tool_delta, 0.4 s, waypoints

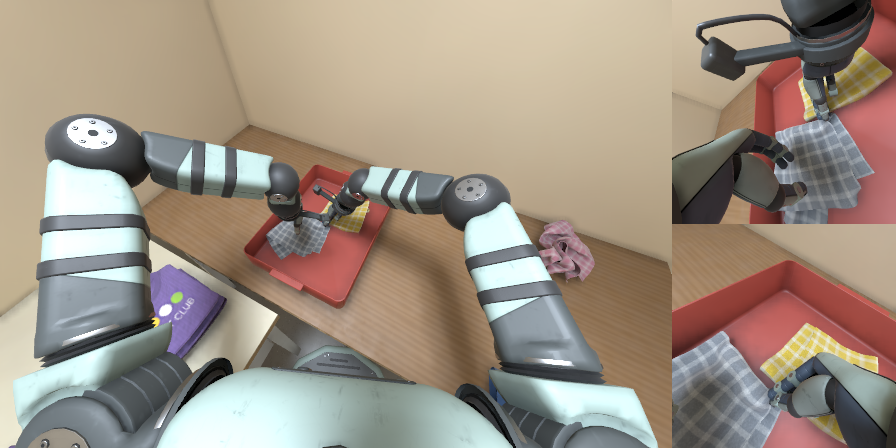R -33 605 427, -53 80 -28, 26 46 85, 0, tips 11 36 104, 19 39 104, 5 42 104, -8 37 47. L -112 545 370, -5 98 -18, 9 -17 -98, 27, tips 13 -20 104, 20 -59 105, 5 -59 105, -8 -34 55. Base. Head 5 55. Camera 638, 0 82 57, 100 0 0

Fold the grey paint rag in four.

R500500500500500500500t504520491i498491496m499493496r500500500 L511531527512508474500t500500500i500499499m500500500r500500500 B500500500
